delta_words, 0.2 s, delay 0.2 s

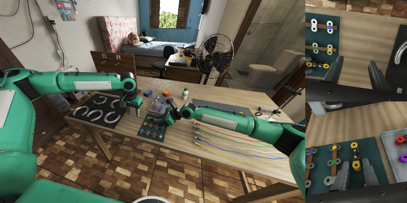R 25 496 431, -76 60 24, 29 -1 96, 26. L -114 431 421, 0 100 -1, -94 0 35, 50. Camera 516, 0 63 78, 100 0 0

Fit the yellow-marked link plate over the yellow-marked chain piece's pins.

R right 0 close 26 L right 0
